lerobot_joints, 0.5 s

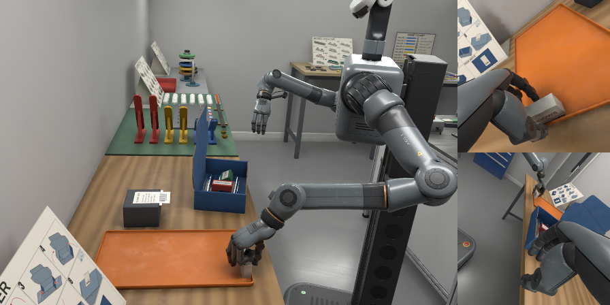R joints 0 52 3 120 98 -89 -61, 422 -254 155, 1 14 -99, -2 99 14, 34, tips 17 21 124, 26 72 125, 6 72 124, -15 72 121. L joints -45 41 11 123 18 -49 44, 321 508 33, 0 -1 -100, -85 -53 1, 25, tips 17 -17 124, 26 -75 125, 6 -44 75, -13 -41 66. Torso joints 703. Base. Camera 173 1364 693, 22 -90 -37, -97 -26 5
{"right_j1.pos": -0.2, "right_j2.pos": 52.0, "right_j3.pos": 3.0, "right_j4.pos": 120.2, "right_j5.pos": 97.9, "right_j6.pos": -89.2, "right_j7.pos": -61.3, "right_grip.pos": 36, "right_thumb_x.pos": 17.3, "right_thumb_y.pos": 21.0, "right_thumb_z.pos": 123.7, "right_index_x.pos": 25.8, "right_index_y.pos": 71.9, "right_index_z.pos": 124.9, "right_middle_x.pos": 5.6, "right_middle_y.pos": 72.1, "right_middle_z.pos": 124.4, "right_ring_x.pos": -14.8, "right_ring_y.pos": 72.4, "right_ring_z.pos": 121.4, "left_j1.pos": -45.4, "left_j2.pos": 40.5, "left_j3.pos": 11.2, "left_j4.pos": 123.4, "left_j5.pos": 17.5, "left_j6.pos": -49.4, "left_j7.pos": 43.9, "left_grip.pos": 27, "left_thumb_x.pos": 16.9, "left_thumb_y.pos": -17.4, "left_thumb_z.pos": 123.8, "left_index_x.pos": 26.1, "left_index_y.pos": -75.0, "left_index_z.pos": 124.9, "left_middle_x.pos": 5.6, "left_middle_y.pos": -43.7, "left_middle_z.pos": 74.7, "left_ring_x.pos": -13.1, "left_ring_y.pos": -40.6, "left_ring_z.pos": 66.3, "t1.pos": 702.6, "forward.pos": 0.0, "left.pos": 0.0, "turn_left.pos": 0.0}

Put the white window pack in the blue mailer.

{"right_j1.pos": -0.1, "right_j2.pos": 52.0, "right_j3.pos": 2.9, "right_j4.pos": 120.1, "right_j5.pos": 97.9, "right_j6.pos": -89.2, "right_j7.pos": -61.3, "right_grip.pos": 36, "right_thumb_x.pos": 17.3, "right_thumb_y.pos": 21.1, "right_thumb_z.pos": 123.7, "right_index_x.pos": 26.1, "right_index_y.pos": 72.5, "right_index_z.pos": 124.9, "right_middle_x.pos": 5.6, "right_middle_y.pos": 72.1, "right_middle_z.pos": 124.4, "right_ring_x.pos": -14.8, "right_ring_y.pos": 72.3, "right_ring_z.pos": 120.8, "left_j1.pos": -45.4, "left_j2.pos": 40.5, "left_j3.pos": 11.3, "left_j4.pos": 123.5, "left_j5.pos": 17.5, "left_j6.pos": -49.4, "left_j7.pos": 43.9, "left_grip.pos": 11, "left_thumb_x.pos": 17.0, "left_thumb_y.pos": -28.4, "left_thumb_z.pos": 123.9, "left_index_x.pos": 25.7, "left_index_y.pos": -65.6, "left_index_z.pos": 124.8, "left_middle_x.pos": 5.6, "left_middle_y.pos": -43.7, "left_middle_z.pos": 74.8, "left_ring_x.pos": -13.4, "left_ring_y.pos": -40.6, "left_ring_z.pos": 66.4, "t1.pos": 702.6, "forward.pos": 0.0, "left.pos": 0.1, "turn_left.pos": 0.0}
